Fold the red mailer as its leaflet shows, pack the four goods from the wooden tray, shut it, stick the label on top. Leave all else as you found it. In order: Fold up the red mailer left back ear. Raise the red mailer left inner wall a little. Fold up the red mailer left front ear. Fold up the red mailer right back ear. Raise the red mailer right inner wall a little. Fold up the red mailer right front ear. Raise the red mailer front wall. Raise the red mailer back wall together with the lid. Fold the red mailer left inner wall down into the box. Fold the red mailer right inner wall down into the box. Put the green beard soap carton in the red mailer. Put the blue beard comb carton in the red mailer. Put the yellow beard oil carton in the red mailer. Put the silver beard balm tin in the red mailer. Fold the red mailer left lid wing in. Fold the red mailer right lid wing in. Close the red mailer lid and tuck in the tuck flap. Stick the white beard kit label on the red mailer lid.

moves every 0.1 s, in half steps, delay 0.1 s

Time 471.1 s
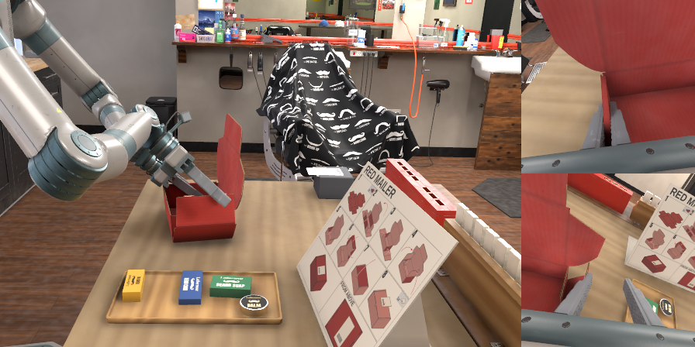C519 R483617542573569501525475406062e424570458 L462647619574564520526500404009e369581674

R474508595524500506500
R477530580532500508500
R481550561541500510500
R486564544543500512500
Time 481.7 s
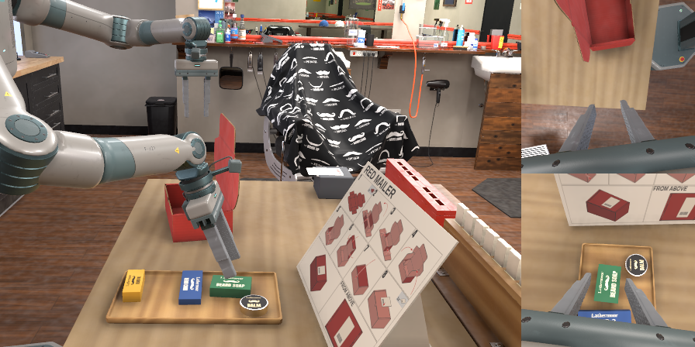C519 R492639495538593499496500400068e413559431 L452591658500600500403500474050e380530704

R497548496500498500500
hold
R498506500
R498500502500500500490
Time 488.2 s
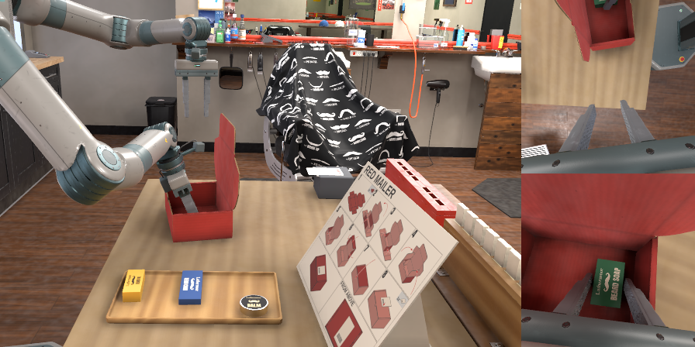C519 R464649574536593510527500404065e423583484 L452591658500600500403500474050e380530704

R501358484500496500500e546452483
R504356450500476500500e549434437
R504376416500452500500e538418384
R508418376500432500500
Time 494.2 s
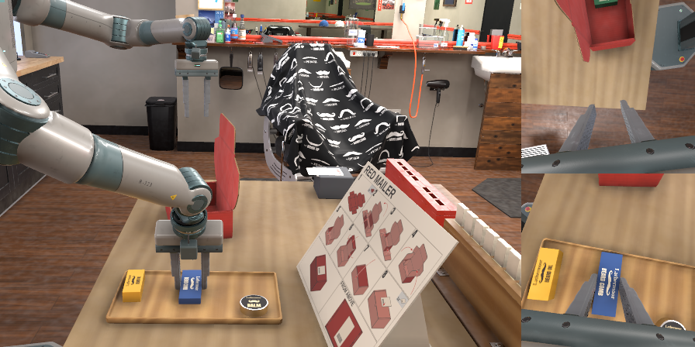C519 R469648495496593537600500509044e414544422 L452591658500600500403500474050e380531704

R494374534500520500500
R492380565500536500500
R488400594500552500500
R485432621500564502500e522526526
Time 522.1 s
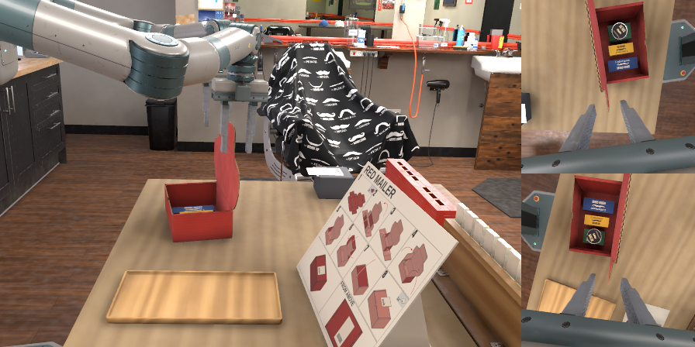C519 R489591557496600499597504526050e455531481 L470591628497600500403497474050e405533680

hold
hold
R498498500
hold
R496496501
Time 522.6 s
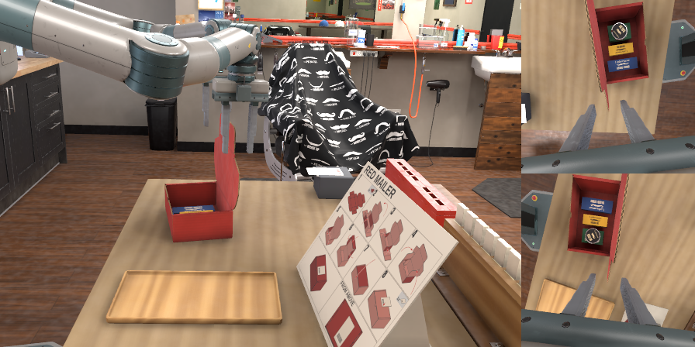C519 R490591557497600499597503526050e455531481 L470591628497600500403497474050e405533680

hold
R496498503
hold
hold
hold
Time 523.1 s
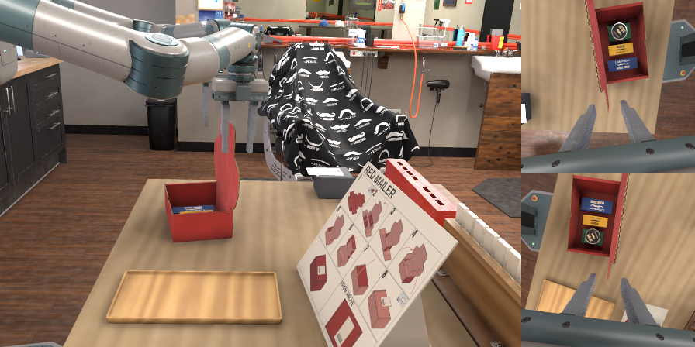C519 R489591558497600499597503526050e455531481 L470591628497600500403497474050e405533680

hold
R496518499 L498516500
R496538501 L498538500
R496564501 L498564500
R496574501 L498576500e494532491
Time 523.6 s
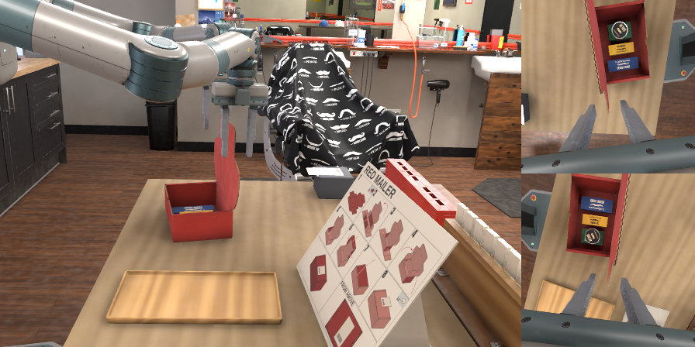C519 R489595558497600499597503526050e455532481 L470595628497600500403497474050e404534680

R496574499 L498572500
R498562498e493524505 L496560501
R496540499e495514505 L496538499
hold
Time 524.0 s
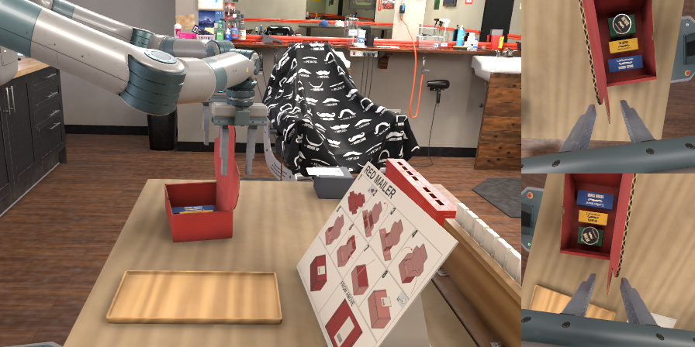C519 R489607558497600499597503526050e453538482 L470606628497600500403497474050e403539679

hold
hold
R498498498
R498498498500500500460 L498498500500500500460
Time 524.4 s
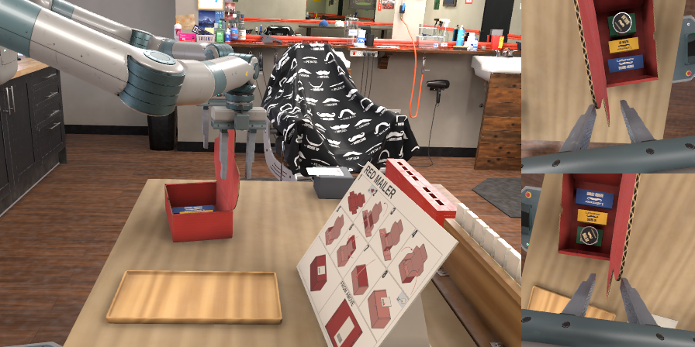C519 R489608558497600499597503526050e453539482 L470608628497600500403497474050e403540679

R498498498500500500460 L498498500500500500460
R498498498500500500467 L498498500500500500460
hold
hold
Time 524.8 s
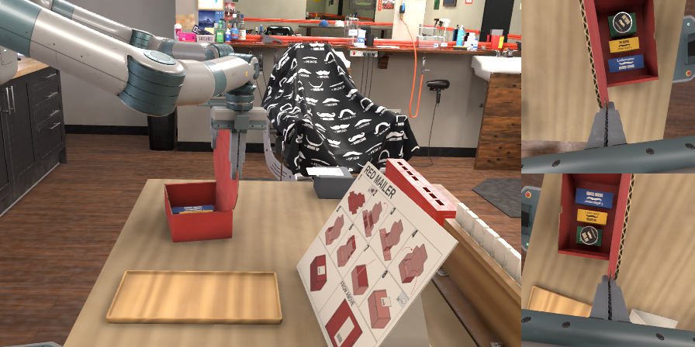C519 R489608558497600499597503526002e453539482 L470608628497600500403497474002e403540679

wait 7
R491498498500510498500 L491498498500490498500
R485498495501522496500 L487498496501476496500
R478498494503540493500 L478498494501460494500
R472498493502552491500 L474498491502448491500
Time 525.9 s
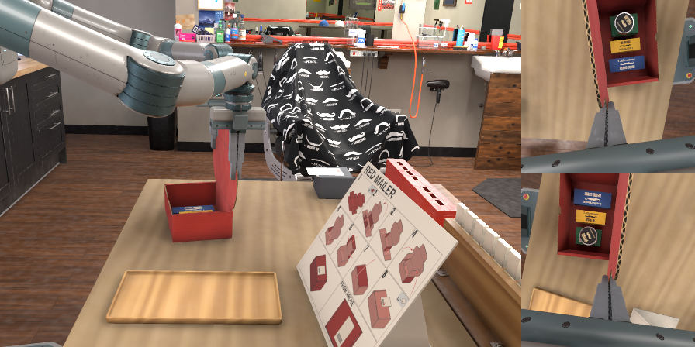C519 R488608557498600499598502521002e453539481 L469608628498600500405498470002e402540679

R467498496504562489500 L469498488502438489500
R465500497506570489500 L468500484500430488500
R462502501508576488500 L467502480499424486500
R462502503510578488500 L467502478497422484500
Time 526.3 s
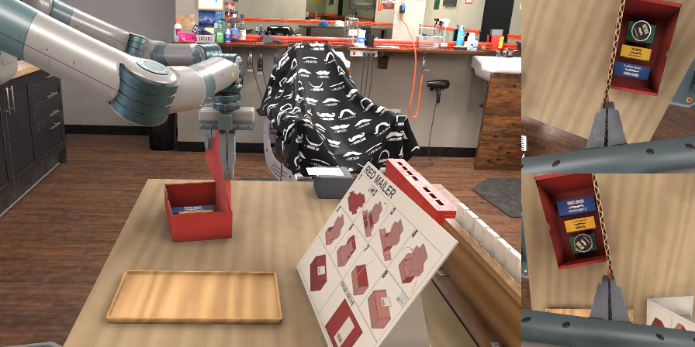C519 R484608557504600501599496489002e450543476 L465608626504600501419504441002e398544682

R462504505512580489500 L469504476495420485500
R463504509514580489500 L472506473495420483500
R463506511514580489500 L476506470493420483500
R466506515516580491500e478542504 L478508470491420484500
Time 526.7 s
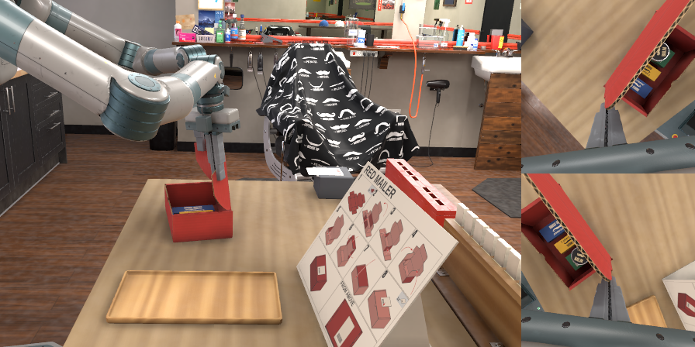C519 R478609557513599503584491447002e446549474 L460609623512599504453509412002e394551682

R469506516518580490500e477544509 L482508469488420482500
R471506520521580492500e476546511 L484508469486422482500
R474506522523578491500 L488508468486422480500
R476508521522574489500 L488510470486426480500
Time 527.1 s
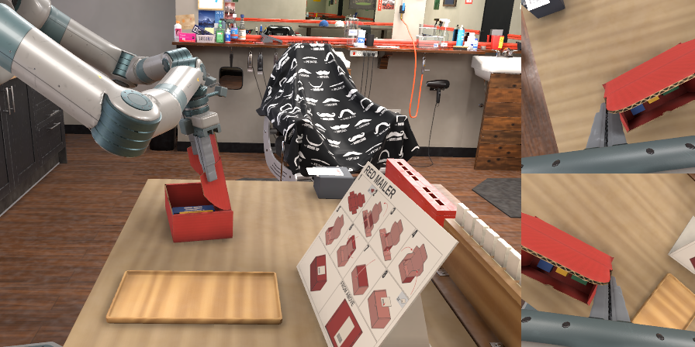C519 R473611560521598505552494415002e442556474 L457610618521598506498506400002e390559679

R474514513522552479500 L483516475490448471500e470548483
R468520504518528468500 L476522480499472464500
R465528497516510458500 L469530486508490456500
R464532493515502452500 L465534489513498451500
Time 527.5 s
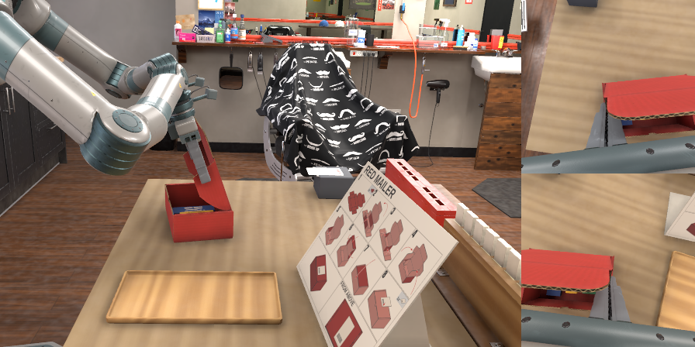C519 R469613562533594508520502402002e436565474 L455613614533594509531498405002e385567676

R466536492514498448500 L466540491514502448500
R468540492512496447500e435548460 L468542492516504448500
R472542493510494447500 L472544493519506449500
R476542492510496447500 L475546495519506449500
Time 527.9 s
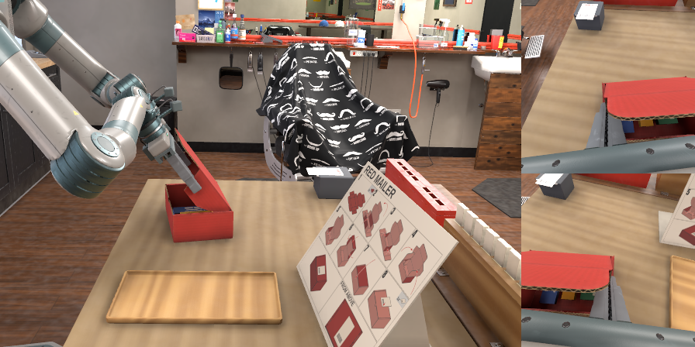C519 R464619561559580515521504402002e426574466 L450619613559579516531496405002e373576677

R480538494507496454500 L481542496518506456500e439538492
R483534495506496460500 L483538495515504462500e451530491
R489520498503496473500 L489524496511504475500
hold
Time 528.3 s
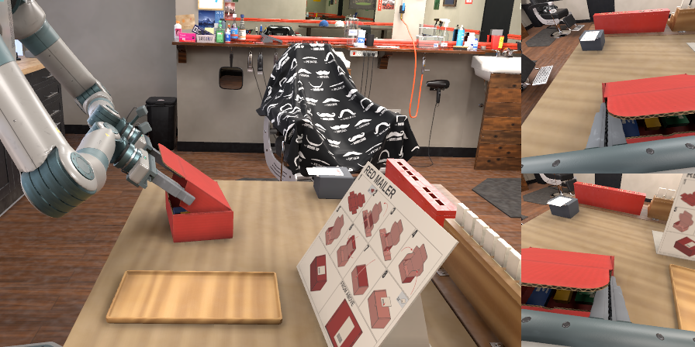C519 R461626560578560520524502403002e415581462 L447625612578559521528497404002e362583676

hold
L498502498
hold
hold
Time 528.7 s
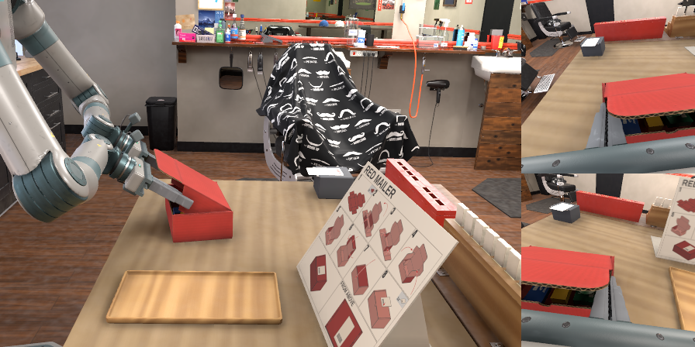C519 R461628559581554521525501403002e413582461 L447627612581554522527498404002e360584676

L498500498500500500520
hold
hold
R498498500
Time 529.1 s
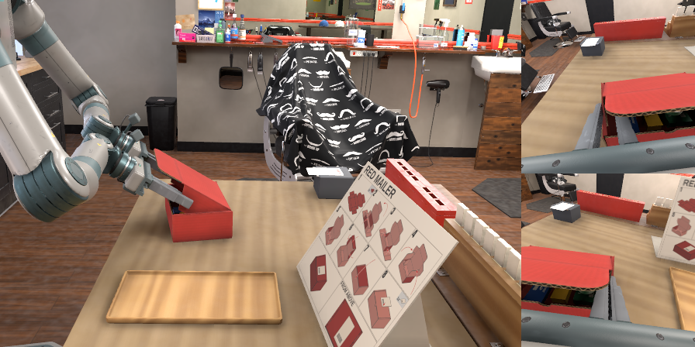C519 R460627560581555521525501403002e413582461 L446627612581554522527498404022e360584676

L485490497
L460472492
L435452501500500502500
L419436522499500504500e469484539
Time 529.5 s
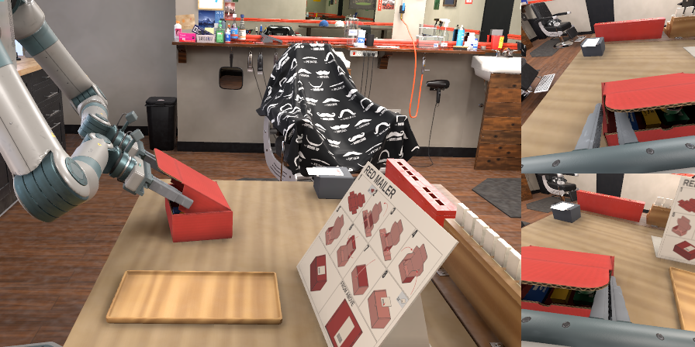C519 R460627560581555521525501403002e413582461 L443625611581554522527498404022e359584676

L429424545497500515500e474468554
L454416556492500532500e504450560
L481408547489500547500e544440548
L500398512487502556500e598440513
